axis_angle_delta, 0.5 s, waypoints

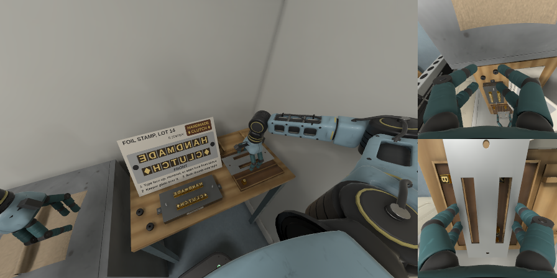R 391 -399 923, 1 -1 -100, 99 -10 1, 89, tips 18 -53 131, 19 52 132, -19 52 132, -19 -53 132. L 420 262 1019, -8 -28 -96, 96 -27 0, 33, tips 19 25 131, 19 -24 131, -19 -24 131, -19 24 131. Base. Head -28 45. Camera 124 -41 1460, 62 -34 -71, -48 -88 0

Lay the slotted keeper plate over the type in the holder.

right position: -1.8 21.9 0.2; rotation: 0.52 0.85 0.01 0.7; gripper: 7.4; thumb: 0.0 2.2 0.1; index: 0.0 -3.5 -0.2; middle: 0.0 -3.5 -0.2; ring: 0.0 3.5 -0.1
left position: 0.1 0.1 -0.1; rotation: -0.96 -0.27 0.09 0.1; gripper: 3.3; thumb: 0.0 -0.1 0.0; index: 0.0 0.0 0.0; middle: 0.0 0.0 0.0; ring: 0.0 0.0 0.0
